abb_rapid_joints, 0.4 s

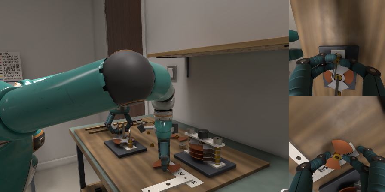R joints 124 77 -97 104 104 -77 -6, 516 -247 30, 0 1 -100, 55 83 1, 48, tips 0 -24 145, 12 60 148, -12 23 147. L joints 121 47 -79 96 -74 90 70, 473 39 57, -10 2 -99, 99 -9 -11, 5, tips 0 14 130, 12 -9 131, -12 -8 130. Torso joints 383. Base. Camera 162 -779 346, 47 87 -15, 87 -48 -4
T_ROB_R: MoveAbsJ [123.9,76.7,-97.3,103.6,104.3,-76.7,-6.5], vmax, fine, tool0;
T_ROB_R: g_MoveTo 48.5;
T_ROB_R: Set_thumb [0.0,-24.1,145.4];
T_ROB_R: Set_index [11.5,60.3,148.2];
T_ROB_R: Set_middle [-11.5,22.6,146.9];
T_ROB_L: MoveAbsJ [121.3,46.9,-79.4,95.9,-73.9,90.2,70.2], vmax, fine, tool0;
T_ROB_L: g_MoveTo 5.4;
T_ROB_L: Set_thumb [0.0,14.0,129.7];
T_ROB_L: Set_index [11.5,-8.7,130.5];
T_ROB_L: Set_middle [-11.5,-8.3,130.3];
Set_torso [382.8];
Set_base [0.0,0.0,0.0];

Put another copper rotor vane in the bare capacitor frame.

T_ROB_R: g_MoveTo 42.7;
T_ROB_R: Set_thumb [0.0,-18.0,145.4];
T_ROB_R: Set_index [11.5,62.8,148.2];
T_ROB_R: Set_middle [-11.5,17.3,146.7];
T_ROB_L: g_MoveTo 0.0;
T_ROB_L: Set_thumb [0.0,10.9,128.6];
T_ROB_L: Set_index [11.5,-4.3,127.5];
T_ROB_L: Set_middle [-11.5,-5.7,129.1];
